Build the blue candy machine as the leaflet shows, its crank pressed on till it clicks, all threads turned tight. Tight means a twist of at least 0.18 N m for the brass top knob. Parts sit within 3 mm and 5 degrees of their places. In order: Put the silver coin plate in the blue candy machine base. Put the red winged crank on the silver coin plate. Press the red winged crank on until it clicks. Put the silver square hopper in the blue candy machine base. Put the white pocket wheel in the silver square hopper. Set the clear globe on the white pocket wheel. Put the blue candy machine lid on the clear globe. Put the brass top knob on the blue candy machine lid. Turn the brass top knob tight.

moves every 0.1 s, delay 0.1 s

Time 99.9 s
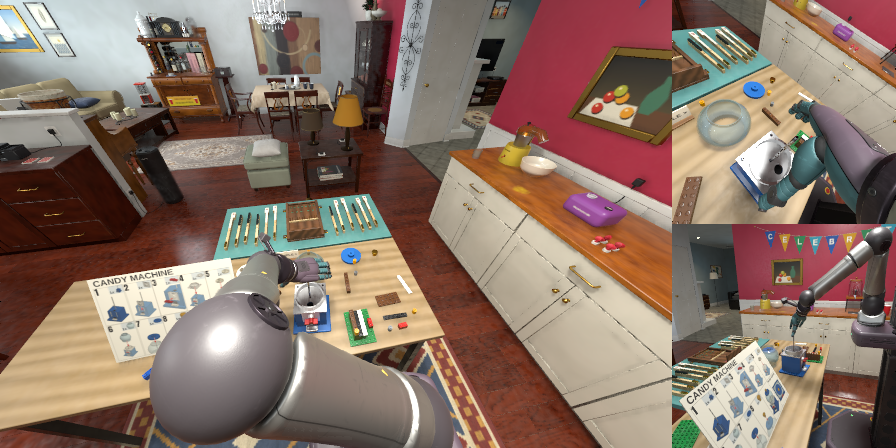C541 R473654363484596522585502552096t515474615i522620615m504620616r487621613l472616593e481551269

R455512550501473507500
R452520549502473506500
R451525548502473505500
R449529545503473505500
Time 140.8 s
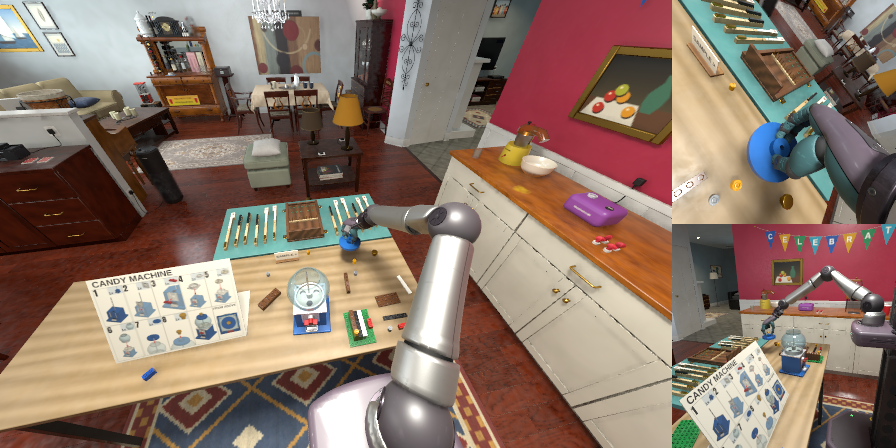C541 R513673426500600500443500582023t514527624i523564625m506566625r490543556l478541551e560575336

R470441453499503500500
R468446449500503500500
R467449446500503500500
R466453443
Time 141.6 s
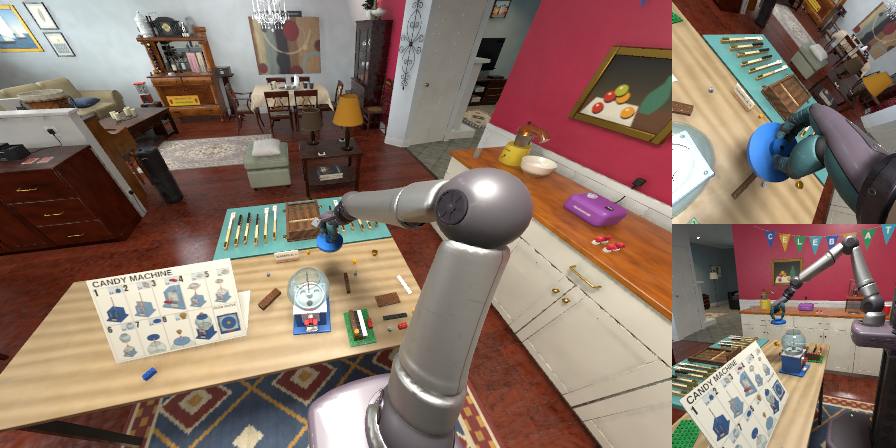C541 R492641392500600500448500586023t514527624i523564625m506566625r490543556l478541551e544544306

R466474434499502501500
R468482435499502501500
R474494443
R480506455500502500500
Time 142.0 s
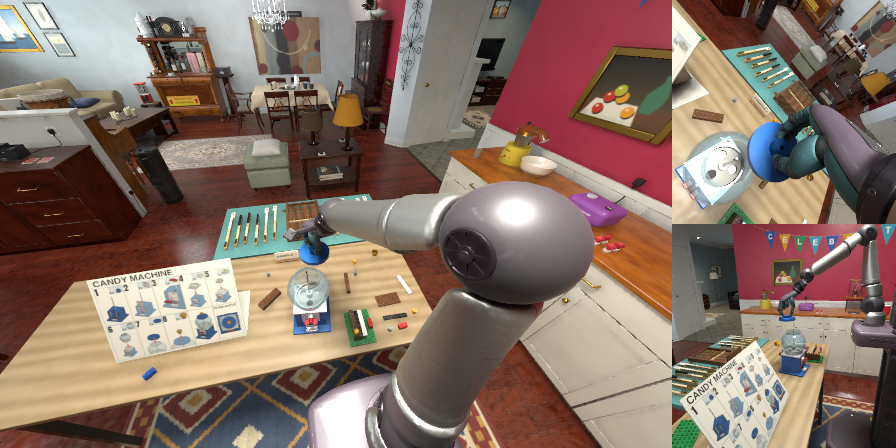C541 R481632370499600500451500587023t514527624i523564625m506566625r490543556l478541551e536536285

R487515470
R493520484
R497518493499500500500
hold
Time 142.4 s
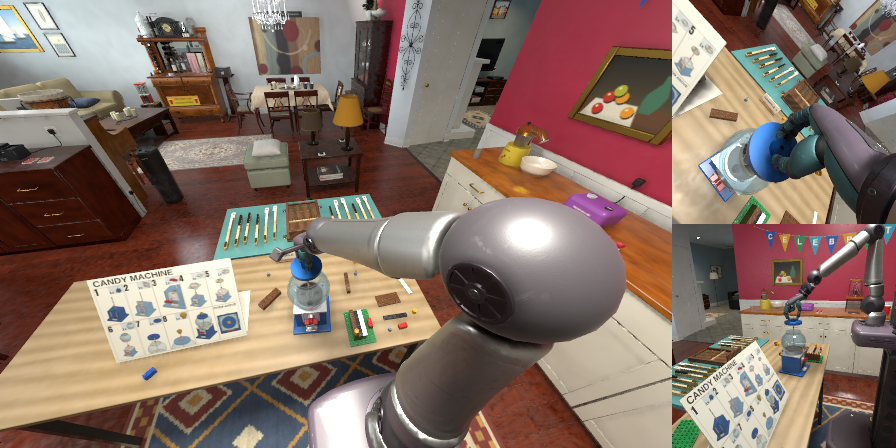C541 R476636360500600500452500588023t514527624i523564625m506566625r490543556l478541551e533535278

R500506499
R501502499
hold
hold
hold
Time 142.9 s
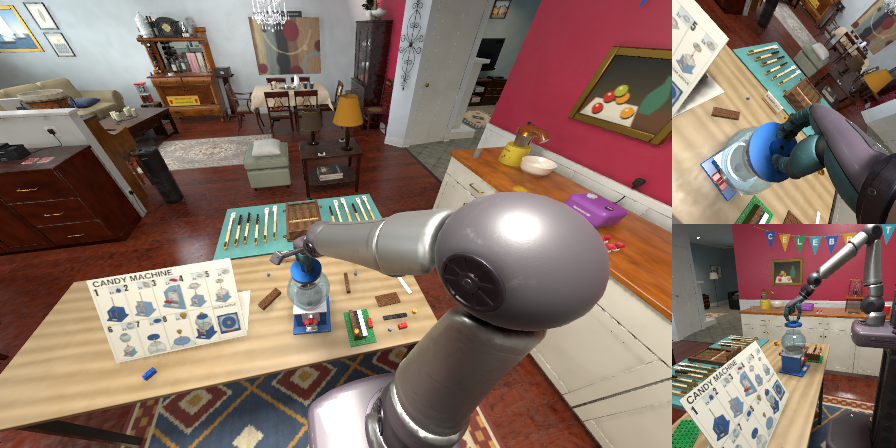C541 R476638360500600499452501588023t514527624i523564625m506566625r490543556l478541551e533535280

hold
R501501500
hold
R502501500
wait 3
R500501499
R500503499
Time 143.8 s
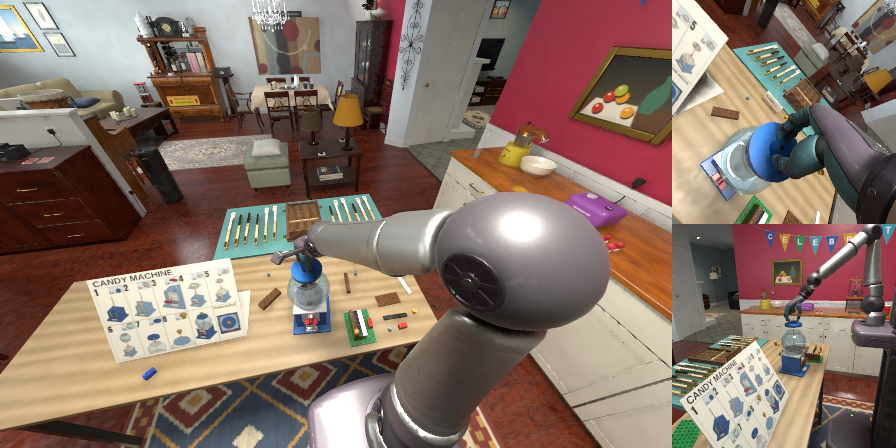C541 R477638360500600499452501588023t514527624i523564625m506566625r490543556l478541551e533535280

R500506499
R500508499
R500508500
R500508500
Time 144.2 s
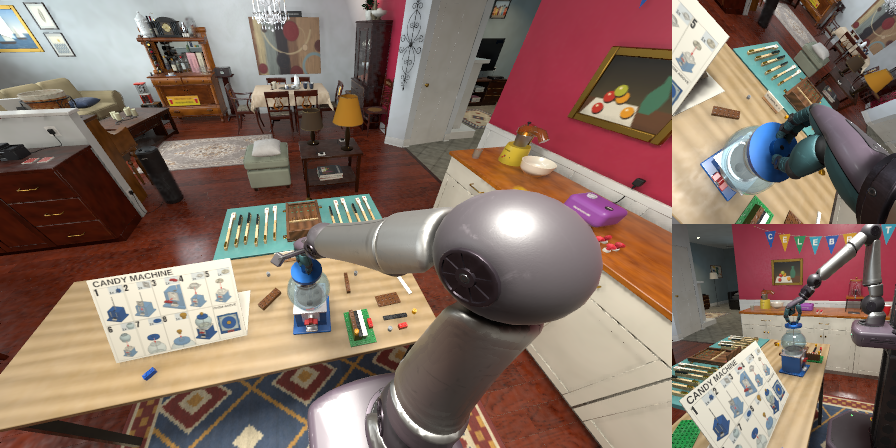C541 R476640360500600499452501588023t514527624i523564625m506566625r490543556l478541551e533535281

R500507500501500500500
R500507499
R501506499
hold
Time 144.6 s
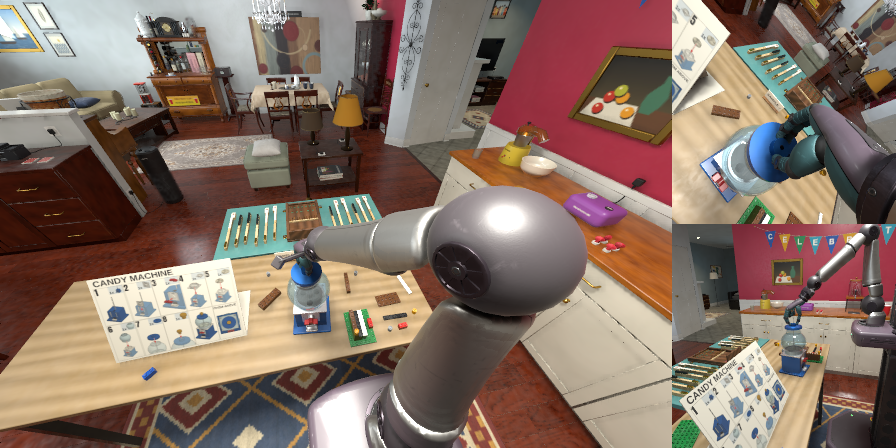C541 R476642360500600500452500588023t514527624i523564625m506566625r490543556l478541551e532535282

hold
hold
R500502500
R500508500
R500514500
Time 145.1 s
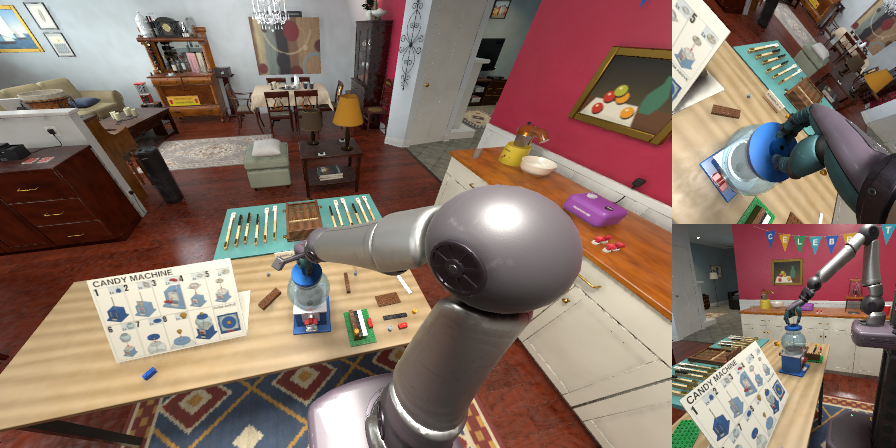C541 R476643360500600500452500588023t514527624i523564625m506566625r490543556l478541551e532535283

R501517499
R501516499
R501511499
Rt501515496i499493498m500492497
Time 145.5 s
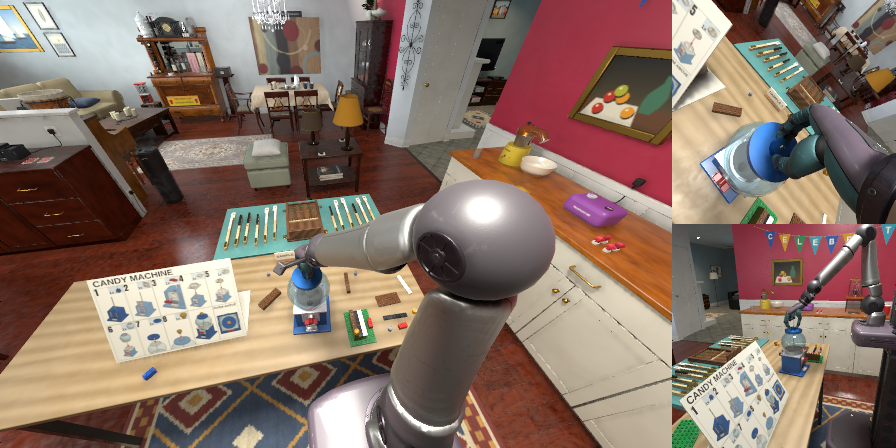C541 R476648360500600500452500588023t515527624i523564625m506566625r490543556l478541551e530536286

Rt500505499i500498500m500497499
Rt500499500i500501500m500501500
Rt500497500i500503500m500503500
Rt500495500i500505500m500505500
Rt500493500i500509500m500508500r500498504l500499502
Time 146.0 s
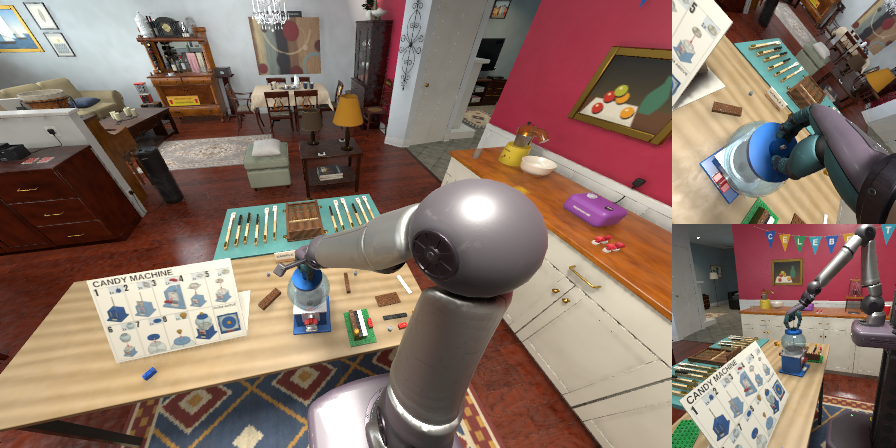C541 R476649360500600500452500588027t515525625i524566625m506567625r490543556l478541551e530536287

Rt500495500m500506500r500499503l500498505
Rm500503500r500498507l500499504
Ri500501500r500499504
Rl501500502
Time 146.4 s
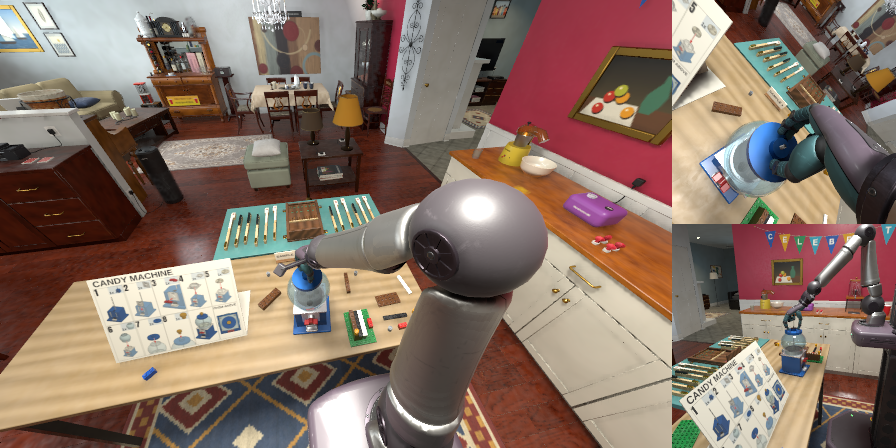C541 R476649360500600500452500588041t515519624i524574625m506575625r490542560l478540555e529536287

Rt500501500r500500502
Rr500500502l500500502
Rr500500502l500500502
Rr500500502
hold
Rr500499501l500500501
hold
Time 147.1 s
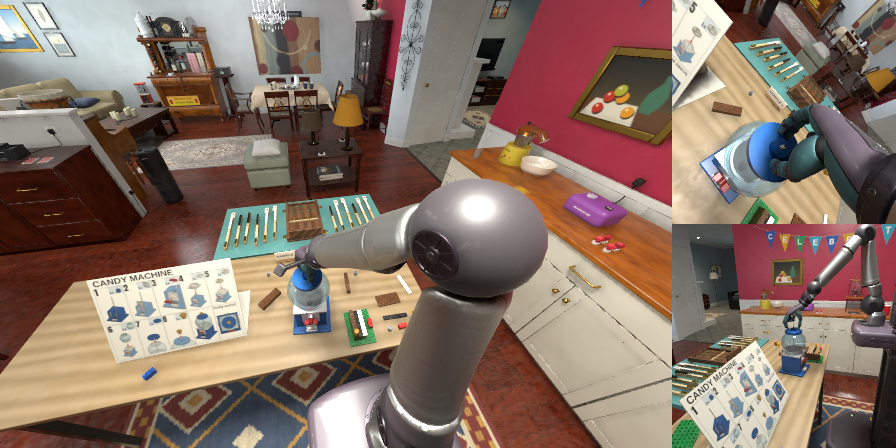C541 R476649360500600500452500588040t515520624i524574625m506575625r490540566l478540559e529536287

hold
R500492500l501499501
R501484501t500498500i500501500m500501500
R505477506500501499500
R511477514
R520483528500500499500i500501500
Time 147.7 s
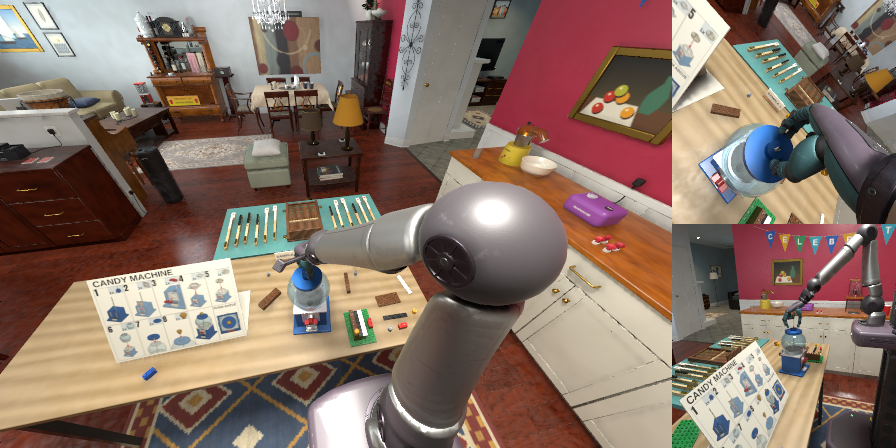C541 R477644361500600500452500588042t515518624i524575625m506575625r490540566l479539560e532536284

R530492541500499499500e520505521
R540504552500498499500e527511537
R546513558500496499500e535517547
R550521560501495499500e541523551
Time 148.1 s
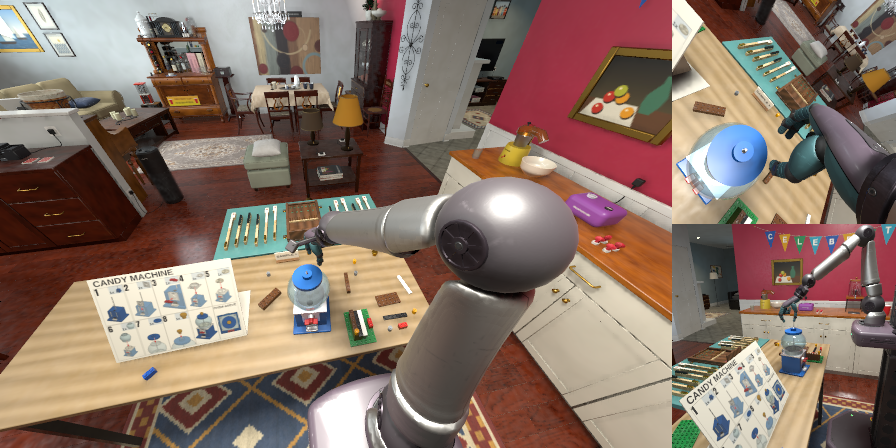C541 R485640373502600500451501587043t515518624i524576625m506575625r490540566l479539560e537537290

R551526558501493499500
R551530556501492499500
R552533554501491500500
R552536552501491500500
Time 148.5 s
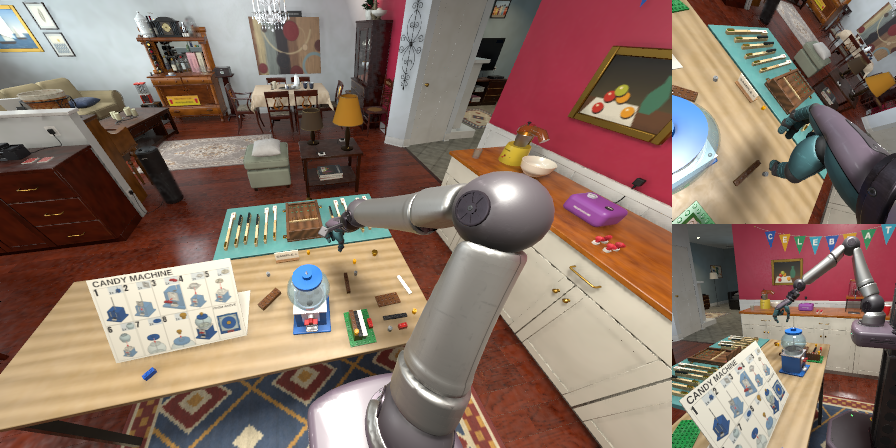C541 R501648393503600500445502584043t515518624i524576625m506576625r490540566l479539560e552546308

R552538551501490500500
R551540549500489500500
R551542547500489501500
R551544545500488501500
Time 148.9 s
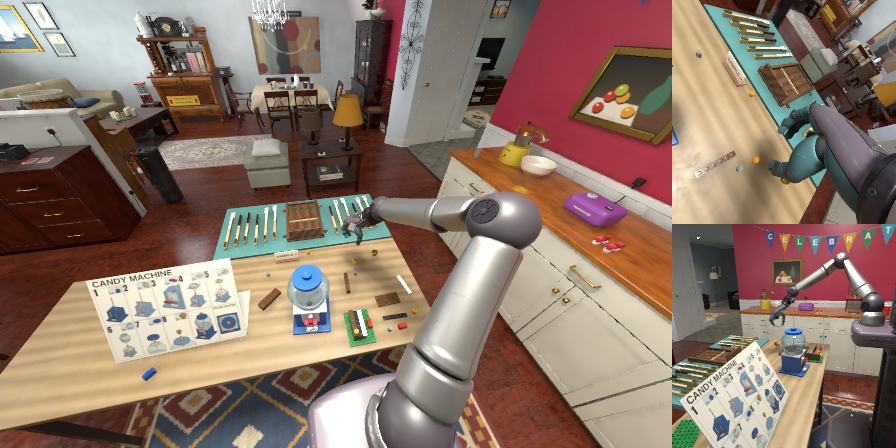C541 R518660411503600500436502577043t515518624i524576625m506576625r490540566l479539560e569565322

R551547543501487501500
R549550540501487501500
R546553537500487501500
R538553529500488501500
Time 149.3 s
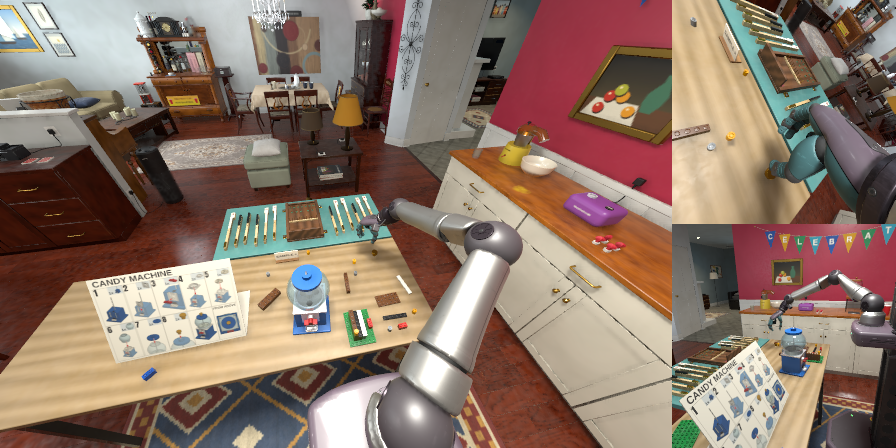C541 R537677428501600500424501565043t515518624i524576625m506576625r490540566l479539560e582597335

R529551521500490501500
R518541512500494501500
R509530505
R503517501
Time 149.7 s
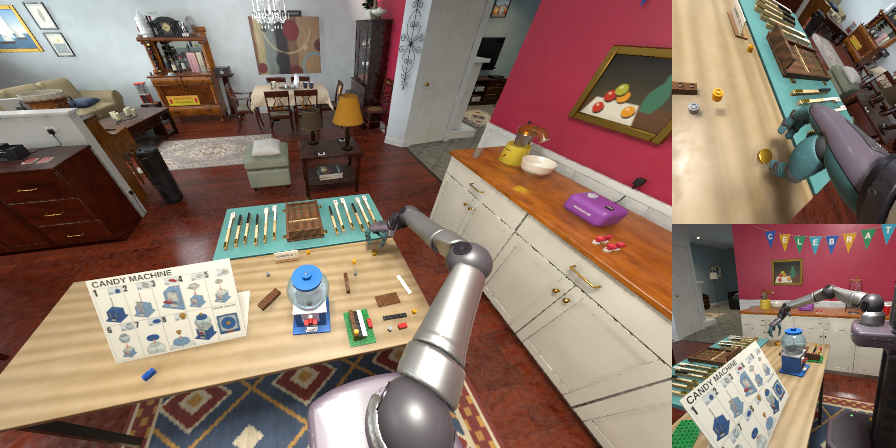C541 R546692435500600500418500557043t515518624i524576625m506576625r490540566l479539560e580612339

R500508500
hold
hold
hold
